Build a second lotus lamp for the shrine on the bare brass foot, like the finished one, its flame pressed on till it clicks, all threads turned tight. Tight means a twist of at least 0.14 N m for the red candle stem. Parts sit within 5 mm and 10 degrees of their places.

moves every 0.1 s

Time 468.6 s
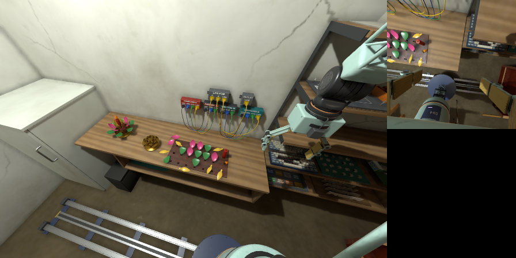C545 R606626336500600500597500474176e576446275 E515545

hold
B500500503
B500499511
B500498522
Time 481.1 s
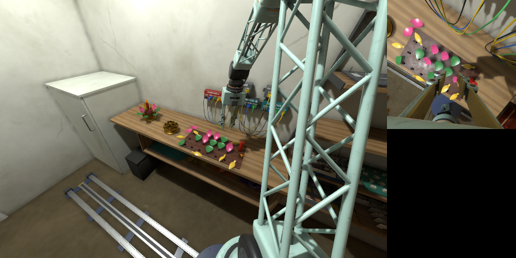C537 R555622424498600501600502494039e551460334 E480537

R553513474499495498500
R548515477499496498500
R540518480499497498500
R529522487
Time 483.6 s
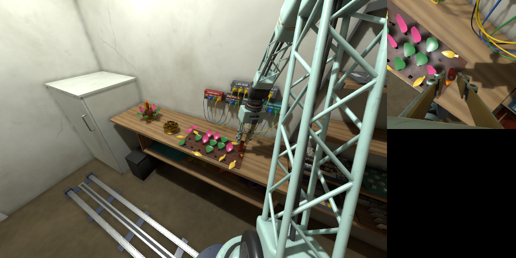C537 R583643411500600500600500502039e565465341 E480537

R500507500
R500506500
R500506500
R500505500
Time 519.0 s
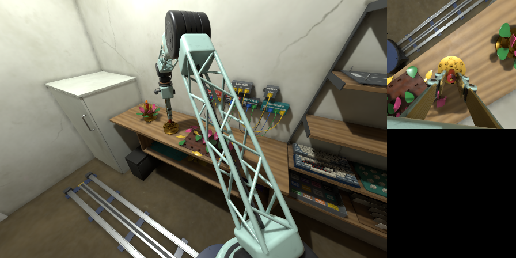C537 R452632475501600499468501595035e495502375 E480537

hold
hold
hold
hold
hold
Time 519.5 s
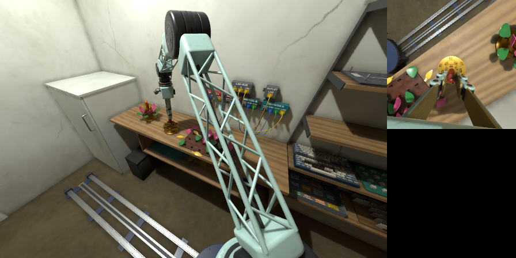C537 R452632475501600499468501595026e495502375 E480537

R500500500500504500491
R500500500500511500500
R500500500500521500500
R500500500500530500500
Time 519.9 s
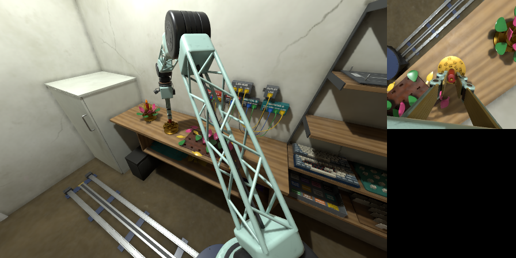C537 R452632475501600499483501598026e495502375 E480537

R500500500500537500500
R500500500500540500500
R500500501500542500500
R500500501500542499500
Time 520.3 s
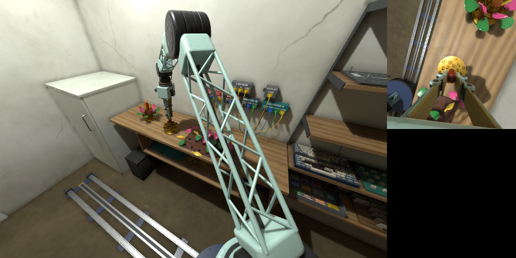C537 R453632475500600499538501593026e495502375 E480537

R500500501500542499500
R500500501500542499500
R500500501501542500500
R500500501501542500500
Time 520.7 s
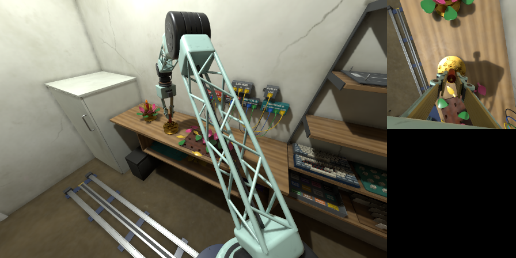C537 R452632474500600499584501555026e495502375 E480537

R500500501501543499500
R500500502501542499500
R501500502501542499500
R501500502501542499500
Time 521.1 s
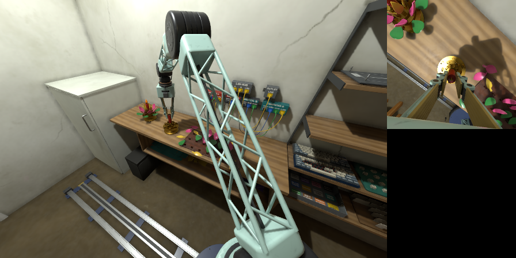C537 R452632474500600499600500497026e495502375 E480537

R501500502501542499500
R501500502501542499500
R501500502500542498500
R501500502500542498500
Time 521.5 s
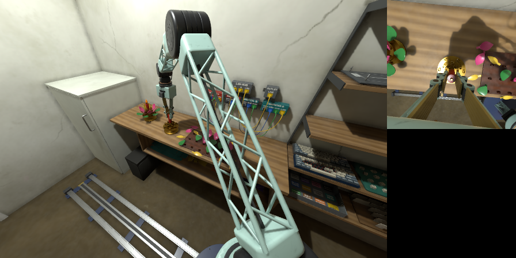C537 R452632474499600499580500441026e495502375 E480537

R502500501500540498500
R502500501501532499500
R502500501500524499500
R502500501500519499500
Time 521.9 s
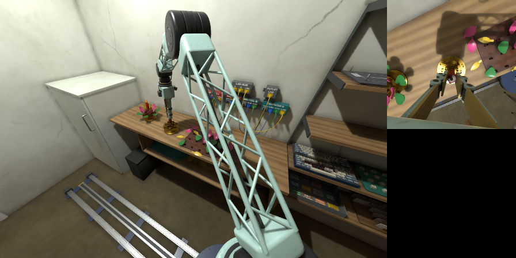C537 R452632475500600499545499411026e495502375 E480537

R502500501500519499500
R502500501500520499500
R502500501500520499500
R502500501500520499500
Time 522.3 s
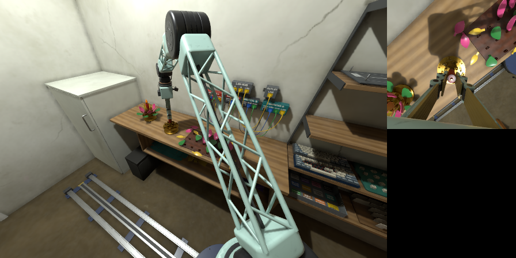C537 R452632475500600499519499402026e495502375 E480537

R502500501500520499500
R502500500500520499500
R501500500500520499500
R501500500500520499500
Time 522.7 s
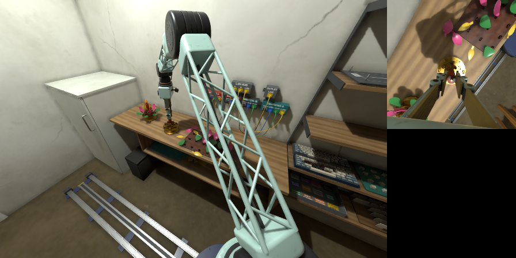C537 R452632475500600499492499400026e495502375 E480537

R500500501500520499500
R500500501500519500500
R500500501500518500500
R500500501501517500500
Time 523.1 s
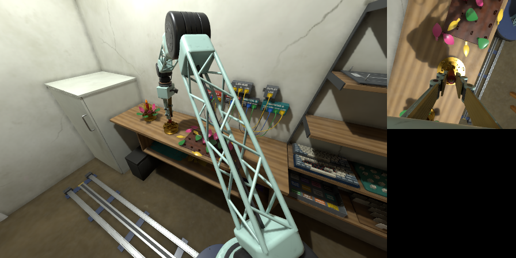C537 R453632475501600499467499406026e495502375 E480537

R499500501501515500500
hold
hold
R500500500500500500500
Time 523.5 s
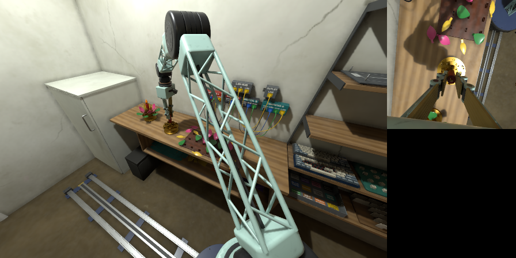C537 R453632474501600499455500411026e495502375 E480537

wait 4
R500500501500500500510
hold
hold
hold
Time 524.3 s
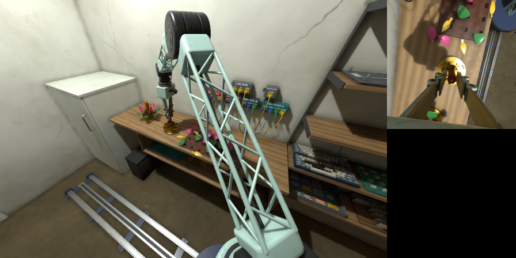C537 R453632475501600499455500411036e495502375 E480537

hold
hold
R500493500500501500500
R500485500
R500477500
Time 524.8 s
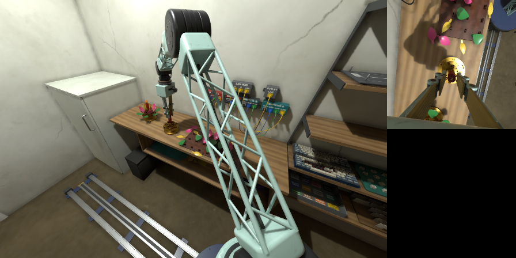C537 R453628475501600499454500411036e495501374 E480537

R500474500
R502475495500499500500
R505480489499497500500
R510492480498492499500
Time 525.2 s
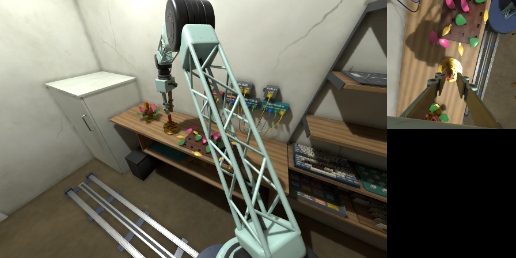C537 R453620473501600499456500410036e496496371 E480537

R513501474497487498522
R517512465495478497500
R519520460493471497500
R521526457491466497500
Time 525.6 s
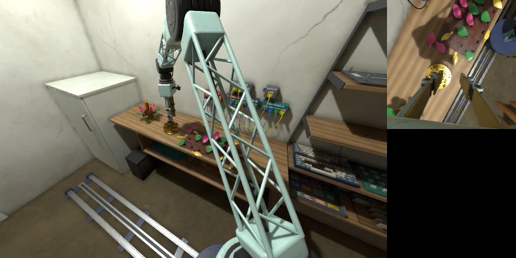C537 R461625457505600494489494401058e498490365 E480537

R520529457490465497500
R520530457489465498500
R520531457488465499500
R520531460488468500500
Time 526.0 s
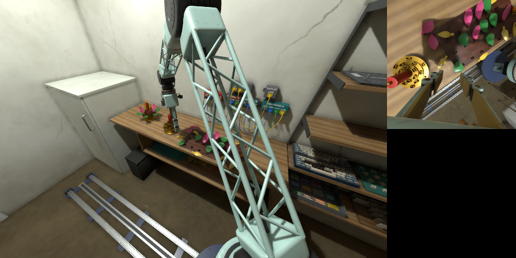C537 R469637439512598485538481410058e498488363 E480537

R517533465489473500500
R513532474492482500500
R508530482495490500500
R505522491498496499500
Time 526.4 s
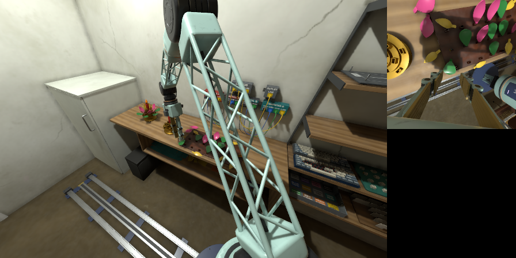C537 R474650429516597479558474423058e497490365 E480537

R502515496499499499500
R500508500
R500505501
hold
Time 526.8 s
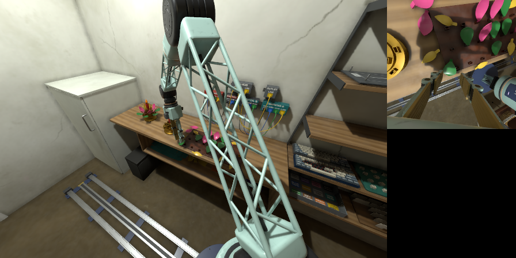C537 R474653429516596479558473423058e496493367 E480537

hold
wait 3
R500502499500499500500
R499506499
R499511499500499500500
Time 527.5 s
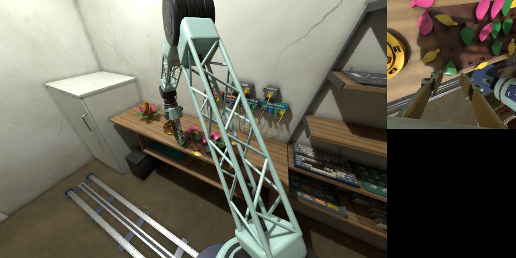C537 R474654429517596479559473424058e495493367 E480537

R500514500
R500513500
R500512500
R500509500
